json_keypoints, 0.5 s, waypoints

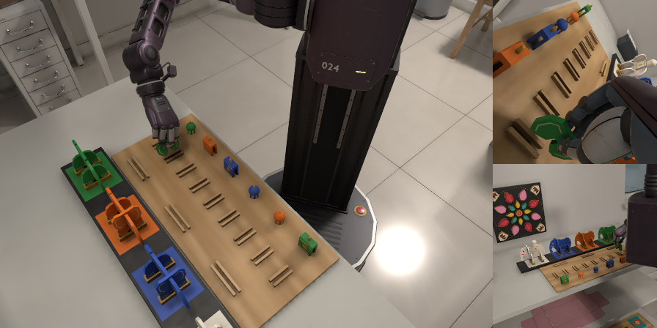R 270 -372 855, 24 -11 -96, 55 83 4, 2, tips 12 31 104, 20 46 105, 5 45 105, -8 33 51, -18 33 47. Base. Camera 791 -7 1536, -59 -19 -79, -29 96 -1
{"arm": {"points": [240.8, -359.0, 970.7, 263.9, -381.5, 854.6, 275.8, -363.5, 855.4], "thumb": [12.5, 31.1, 104.2], "index": [20.0, 45.7, 104.9], "middle": [4.7, 44.9, 105.4], "ring": [-8.3, 33.4, 51.4], "little": [-17.8, 33.0, 46.6]}, "base": [0.0, 0.0, 0.000]}

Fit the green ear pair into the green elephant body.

{"arm": {"points": [311.5, -421.3, 1044.3, 334.0, -443.4, 928.1, 345.2, -426.8, 928.8], "thumb": [13.6, 42.6, 100.3], "index": [18.4, 41.3, 103.0], "middle": [4.5, 38.8, 102.5], "ring": [-8.3, 33.3, 48.8], "little": [-17.8, 34.0, 44.1]}}
